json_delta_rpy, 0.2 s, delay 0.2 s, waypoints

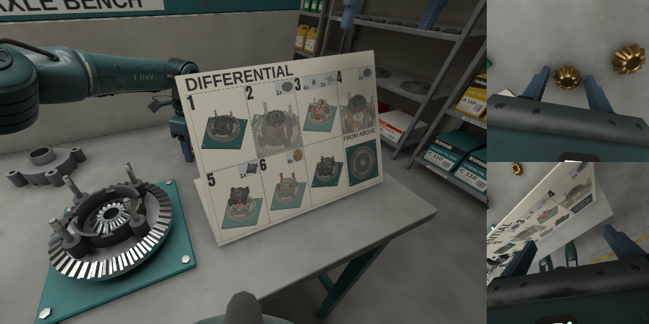R 499 -216 333, 0 0 -100, 0 -100 0, 110. L 599 137 12, 0 0 -100, 95 -32 0, 58. Base. Camera 114 0 375, 77 0 -64, 0 -100 0

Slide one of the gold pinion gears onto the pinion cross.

{"right": {"position": {"x": 0.1, "y": 0.0, "z": 0.0}}, "left": {"position": {"x": -0.2, "y": 0.2, "z": -0.9}, "rotation": {"roll": 0.0, "pitch": 0.2, "yaw": 0.0}, "grip": 0.05}, "base": {"forward": 0.6, "left": 0.1, "turn_left": -0.1}}
